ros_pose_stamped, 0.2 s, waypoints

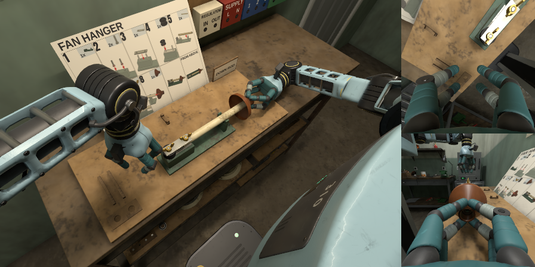R 409 -273 84, 2 100 0, 100 -2 0, 0, tips 20 -7 129, 19 7 129, -19 7 130, -19 -9 130. L 411 126 158, 0 0 -100, -81 -59 0, 30, tips 19 23 131, 19 -23 131, -19 -23 131, -19 23 131. Base. Camera 161 178 625, 39 -38 -84, -64 -76 5
right_pose: {position: {x: 0.4093, y: -0.2734, z: 0.0844}, orientation: {x: -0.505, y: -0.495, z: -0.506, w: 0.494}}
right_gripper: {position: 0.0000}
right_thumb: {thumb_x: 0.0199, thumb_y: -0.0072, thumb_z: 0.1294}
right_index: {index_x: 0.0186, index_y: 0.0070, index_z: 0.1292}
right_middle: {middle_x: -0.0186, middle_y: 0.0071, middle_z: 0.1297}
right_ring: {ring_x: -0.0186, ring_y: -0.0092, ring_z: 0.1301}
left_pose: {position: {x: 0.4112, y: 0.1257, z: 0.1580}, orientation: {x: 0.891, y: -0.454, z: 0.000, w: 0.000}}
left_gripper: {position: 0.0303}
left_thumb: {thumb_x: 0.0189, thumb_y: 0.0231, thumb_z: 0.1309}
left_index: {index_x: 0.0186, index_y: -0.0234, index_z: 0.1312}
left_middle: {middle_x: -0.0186, middle_y: -0.0228, middle_z: 0.1307}
left_ring: {ring_x: -0.0186, ring_y: 0.0228, ring_z: 0.1308}
base: {forward: 0.0000, left: 0.0000, turn_left: 0.000}

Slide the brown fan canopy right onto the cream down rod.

right_pose: {position: {x: 0.4097, y: -0.2654, z: 0.0845}, orientation: {x: -0.507, y: -0.496, z: -0.505, w: 0.493}}
right_gripper: {position: 0.0005}
right_thumb: {thumb_x: 0.0188, thumb_y: -0.0044, thumb_z: 0.1286}
right_index: {index_x: 0.0186, index_y: 0.0029, index_z: 0.1272}
right_middle: {middle_x: -0.0186, middle_y: 0.0009, middle_z: 0.1265}
right_ring: {ring_x: -0.0186, ring_y: -0.0030, ring_z: 0.1274}
left_pose: {position: {x: 0.4111, y: 0.1260, z: 0.1580}, orientation: {x: 0.891, y: -0.454, z: 0.000, w: 0.000}}
left_gripper: {position: 0.0301}
left_index: {index_x: 0.0186, index_y: -0.0236, index_z: 0.1307}
left_middle: {middle_x: -0.0186, middle_y: -0.0234, middle_z: 0.1304}
left_ring: {ring_x: -0.0186, ring_y: 0.0232, ring_z: 0.1309}
base: {forward: 0.0000, left: -0.0001, turn_left: 0.000}
